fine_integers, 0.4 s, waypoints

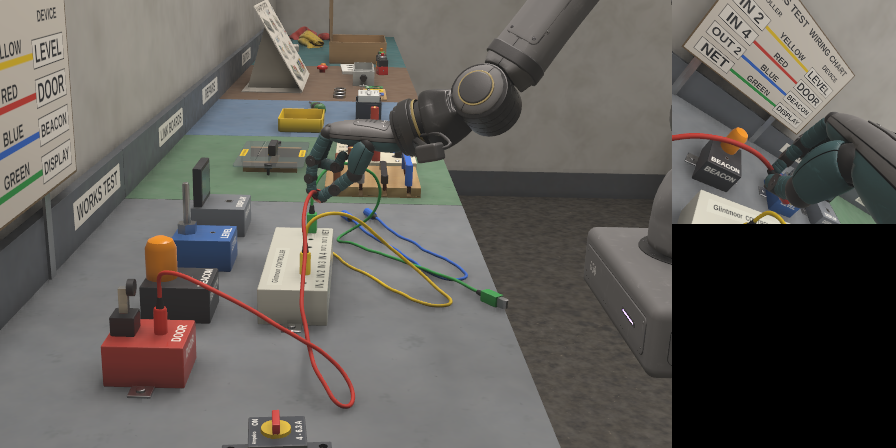R 520 31 1025, 47 -8 -88, 82 -32 47, 0, tips 13 33 103, 14 48 104, 6 38 53. Base. Camera 474 1023 1290, 3 -96 -29, -100 -3 1
52048,3051,102532,22449,15819,5022,0,1264,3281,10337,1378,4766,10450,561,3815,5266,0,0,0

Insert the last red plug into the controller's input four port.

55320,-1889,105143,24393,13986,11637,0,1390,4178,10027,1550,3900,10124,559,3820,5262,-3,-2,-2
